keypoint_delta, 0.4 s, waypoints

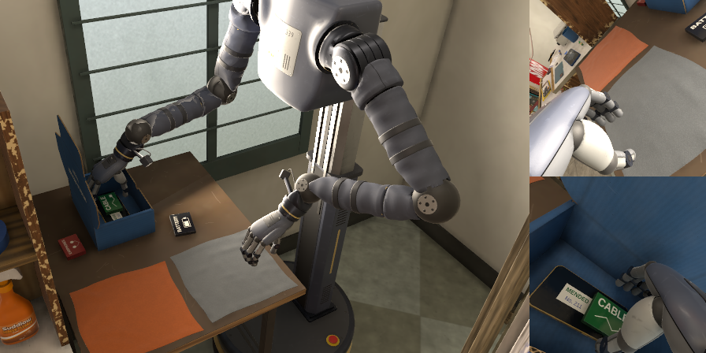R -385 1035 1201, -4 100 2, -85 -2 -53, 81, tips 15 -2 124, 21 94 126, 4 95 125, -12 95 122, -27 94 107. L 58 995 971, -1 100 -4, 93 2 37, 50, tips 15 -14 124, 21 -79 126, 4 -79 126, -12 -80 122, -27 -82 109. Base. Camera 1086, 4 61 79, 100 -7 0

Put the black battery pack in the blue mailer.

R515416494506500503497501501t500500500i500500500m500500501r500500500l499503499 L500500500505500502496500499t500500500i500500500m500501500r500499500
